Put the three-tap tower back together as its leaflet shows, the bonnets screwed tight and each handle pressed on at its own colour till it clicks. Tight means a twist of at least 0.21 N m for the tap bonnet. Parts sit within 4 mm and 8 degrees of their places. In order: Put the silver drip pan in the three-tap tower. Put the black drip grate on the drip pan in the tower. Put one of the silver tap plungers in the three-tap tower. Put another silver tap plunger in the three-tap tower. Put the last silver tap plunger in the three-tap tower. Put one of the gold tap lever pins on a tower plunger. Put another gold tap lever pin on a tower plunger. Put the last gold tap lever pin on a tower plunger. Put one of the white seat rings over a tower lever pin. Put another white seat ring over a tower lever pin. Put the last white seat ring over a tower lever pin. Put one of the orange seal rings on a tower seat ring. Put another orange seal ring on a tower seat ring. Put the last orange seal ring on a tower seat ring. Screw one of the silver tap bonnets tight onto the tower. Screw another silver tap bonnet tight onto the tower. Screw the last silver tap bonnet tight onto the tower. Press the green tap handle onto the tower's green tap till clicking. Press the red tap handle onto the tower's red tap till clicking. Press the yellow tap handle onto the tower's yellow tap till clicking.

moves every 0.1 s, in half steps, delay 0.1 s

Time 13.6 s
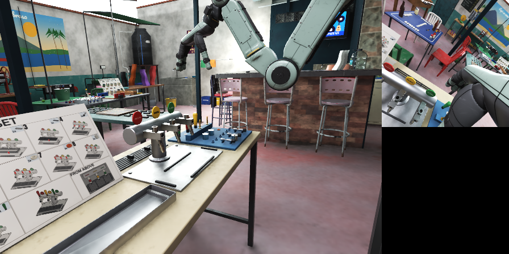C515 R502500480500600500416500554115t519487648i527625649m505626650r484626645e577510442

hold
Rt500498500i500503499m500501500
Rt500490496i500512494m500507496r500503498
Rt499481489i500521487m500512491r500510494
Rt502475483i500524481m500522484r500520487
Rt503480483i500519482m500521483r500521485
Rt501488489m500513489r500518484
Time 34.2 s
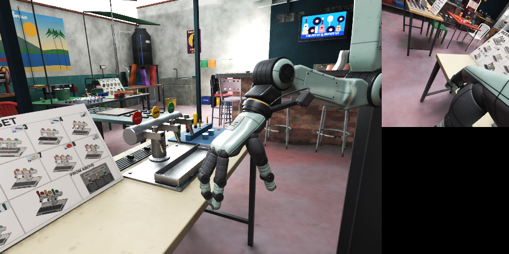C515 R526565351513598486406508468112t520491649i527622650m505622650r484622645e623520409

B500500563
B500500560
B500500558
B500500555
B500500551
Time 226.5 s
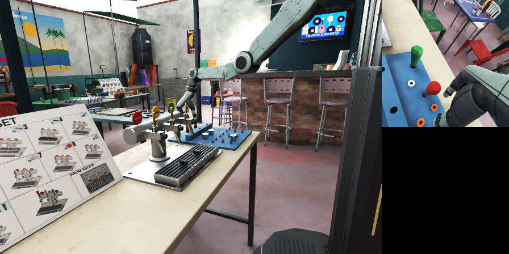C515 R494574573528596500404528496044t519514652i520601654m508552590r486548579e565498517

Rt501481496i500519495
hold
Rt500496499
hold
R502498500t500506501i500499500
R516482498t500510501i500496500
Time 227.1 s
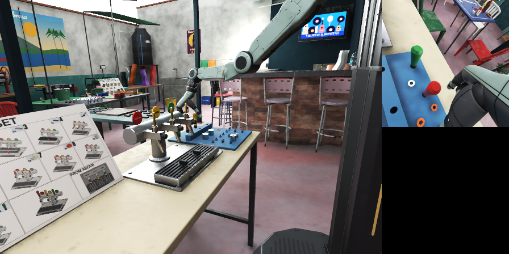C515 R494574573528596500404528496081t520487647i520621650m508552590r486548579e565498517

R534462495500500502500t500511501i500494500
R549448491t499510500i499494499
R557442490498500502500t500510500
R559448488499500506500t500511500i500494499
R563460482499502510500t500509497i500493500
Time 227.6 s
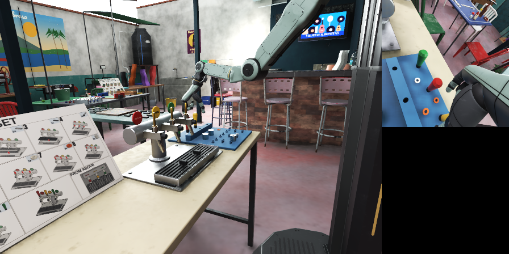C515 R502565572526596501404526496060t519502649i520610651m508552590r486548579e574507512

R568468475497506512500t500510490i500491495
R575480468498508516500t501510484i500490489
R583494462498510522500i502491485
R586508455500510522500t502506490i502492486
R587520449500510520500t502507495i502491492
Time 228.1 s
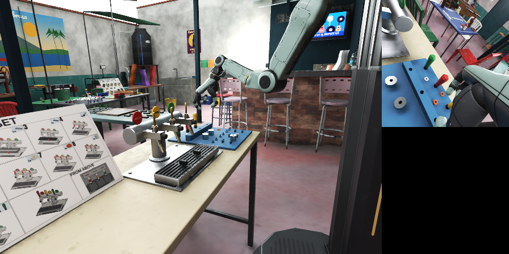C515 R522556564510600500400510502034t521520634i520594639m508552590r486548579e592520500

R585536445499508514500t501510497i501491497
R581548446499506510500t500510499i501491499
R577554446498504504500t500506499
R575556446498504502500t500503500i501495500
R568558451t500499500
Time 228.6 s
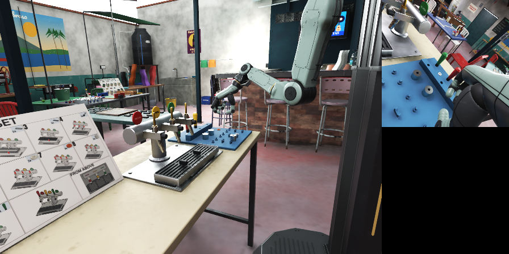C515 R542564552496600501400496508016t522532629i523581631m508552590r486548579e610530476

R558558458500502500500t500500501
R543554468t500501500
R528550479t500501499i500498499m500500499r500500499
R513542491t500502500i500500499m500501500r500500501
R504534498t500501500i500501500
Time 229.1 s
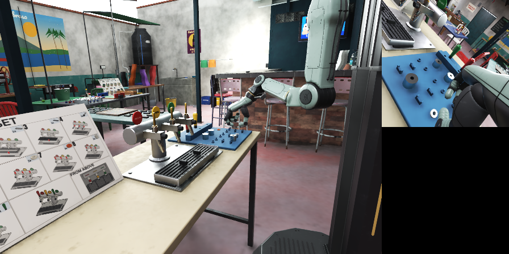C515 R558581540495600501401495510012t522534629i524577631m508552590r486548579e617531460

R500520500t500501500r500500501
hold
hold
R500506500
R502514502
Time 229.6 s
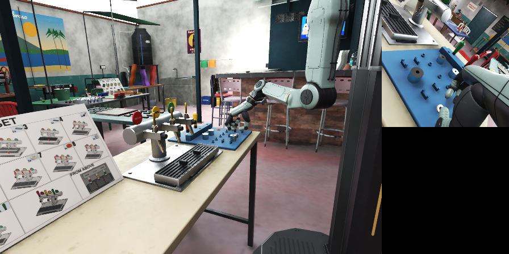C515 R559586540496600501401496510011t522535629i524578631m508553590r486548580e617531459

R502518504
R502518502
R500516500
R500512500
R500506502
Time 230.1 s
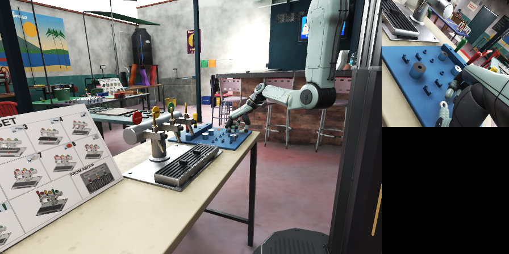C515 R559590540496600500401496510011t522535629i524578631m508553590r486548580e617531459

hold
hold
hold
Rt500503500i500496500
Rt500505500i500495500
Ri500495500
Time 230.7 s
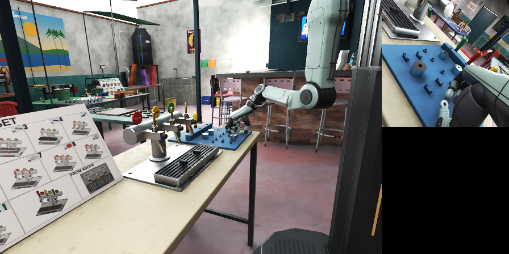C515 R559591540496600501401496510009t522536629i524576631m508553590r486548580e617531460

Ri501495500
Ri501495500
Rt500501500i501495500
Rt500499499i500499499r500500499
Rt500502498i500497498m500499497r500500497
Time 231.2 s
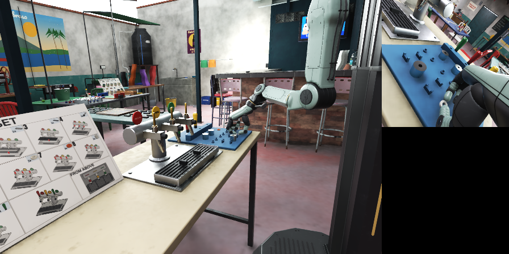C515 R559591540496600501401496510003t522539629i525570631m508553590r486548580e617531460

Rm500499496r500500496
Rt501504499i501496499r500500496
Rm500500496r500500496
Rm500500496r500500497
Rm500500496r500501497
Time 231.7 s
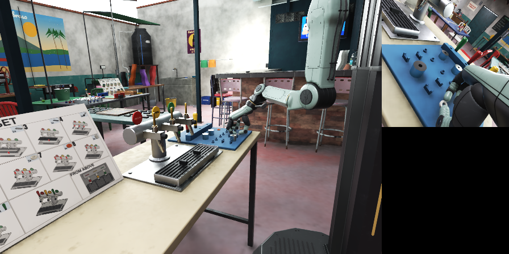C515 R559591540496600501401496510003t522539629i525569631m508552584r487548574e617531460

R500498500i500496498m500500496r500501497
R500492500
R500482498t500505498m500501497r500501498
R500472498
R493464491
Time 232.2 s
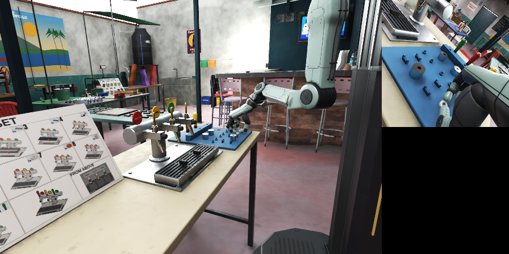C515 R559589540496600501401496510003t522539629i524569631m508553579r486550571e617531459

R482454480
R467448467
R453446452498500500500
R444444441
R439442436
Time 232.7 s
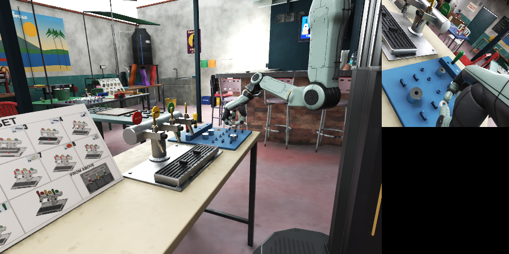C515 R551575531496600500401496511003t522539629i524569631m508553578r486550570e619531456

R439442434
R437442436498500500500
R437444434
R437444434
R437442434496500502500
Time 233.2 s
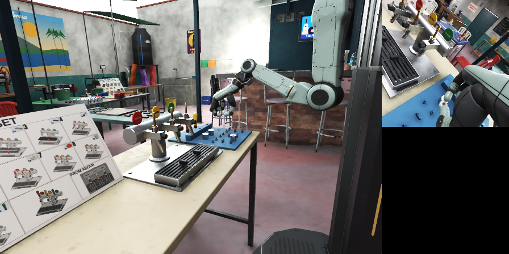C515 R534559513497600500401497511003t522539629i524569631m508553578r486550570e622531455

R435442434
R437444434
R437442436498498500500
R435444434
R435450432496500500500
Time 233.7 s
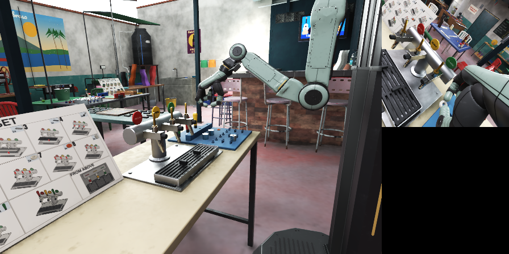C515 R516543495497600499401497511003t522539629i524569631m508553578r486550570e615531462

R435456428
R432464426498500498500
R432470424498502498500
R430472423496502498500
R430474423
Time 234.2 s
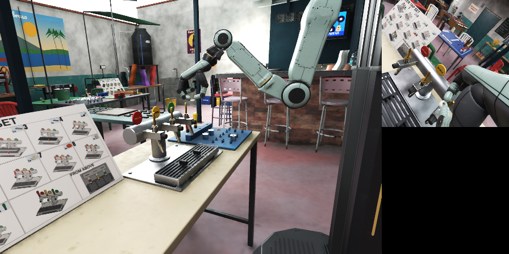C515 R498533474499600498401499512003t522539629i524569631m508553578r486550570e598529465

R430476423498500498500
R432480420498500498500
R432484418
R434490420
R436496422498498500500
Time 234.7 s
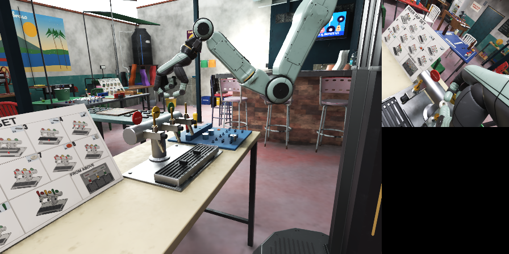C515 R479527452501600496401501513003t522539629i524569631m508553578r486550570e578524460

R443504431
R454510446498496502500
R470514465
R486514483
R496514496
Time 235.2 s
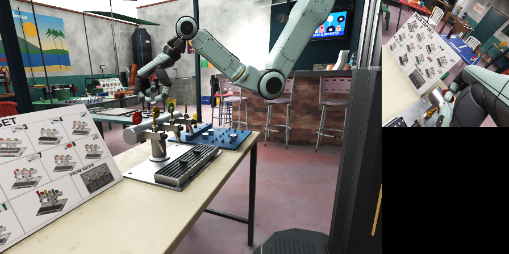C515 R467529437501600496401502510003t522539629i524569631m508553578r486550570e568518453

hold
hold
hold
R502506500502500502500
R502514500504500504500
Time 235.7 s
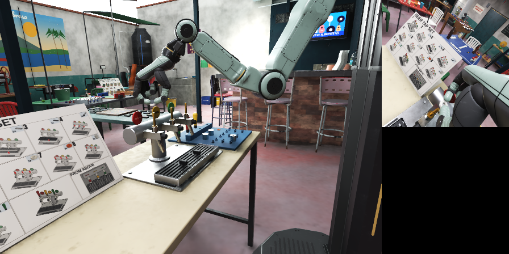C515 R466530437500600496401501510003t522539629i524569631m508553578r486550570e568519453

R500520500507500505500
R500522502509500505500
R502522500506500503500
R500524500
R500524500
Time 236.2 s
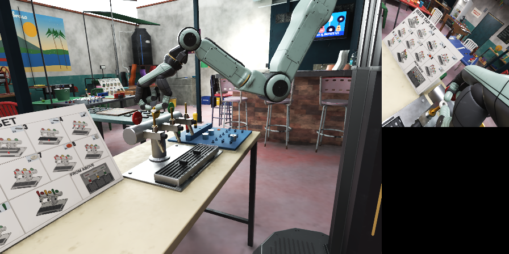C515 R467536437497600501401497510003t522539629i524569631m508553578r486550570e572521453

R500526502
R500528500
R500530500498500502500
R500528500498500502500
R500526500
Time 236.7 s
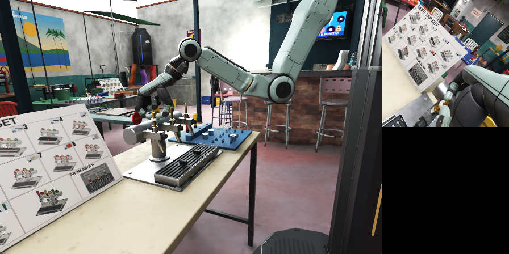C515 R466544437496600501401496510003t522539629i524569631m508553578r486550570e576522453

R500522500
R502516500
hold
R500502500
hold
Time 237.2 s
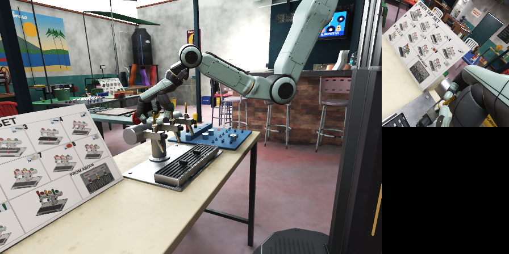C515 R466548437496600500401496510003t522539629i524569631m508553578r486550570e578523454

Rt501504499r500501499
hold
hold
Rt500502499i500498499
Rt499500500i500500501r500499501
Rt500499500i500501500
